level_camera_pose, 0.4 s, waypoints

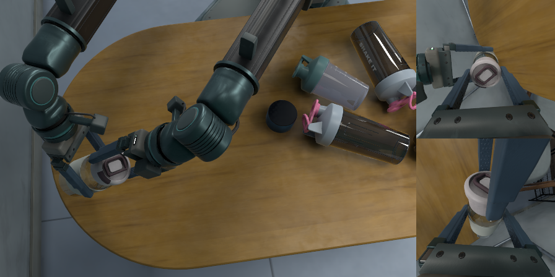R -217 765 218, 22 93 -30, -28 -24 -93, 73. L -172 716 219, -69 72 1, 71 69 -17, 67. Camera 868, 0 93 36, 100 0 0
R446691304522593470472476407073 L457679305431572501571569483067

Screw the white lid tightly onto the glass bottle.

R446691305522593470473476407063 L457679305431573501571568482080
